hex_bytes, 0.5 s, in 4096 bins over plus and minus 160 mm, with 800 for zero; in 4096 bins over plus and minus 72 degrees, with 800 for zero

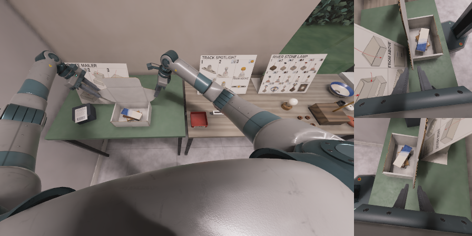R -136 602 521, -39 92 0, -1 0 100, 30. L -510 601 514, 39 92 1, 3 0 -100, 30. Base. Camera 784, 0 88 48, 100 0 0

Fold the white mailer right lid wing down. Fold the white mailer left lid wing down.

7FB7FD8D3800800800C378007FC8DA7FF7FA800C4E800800800
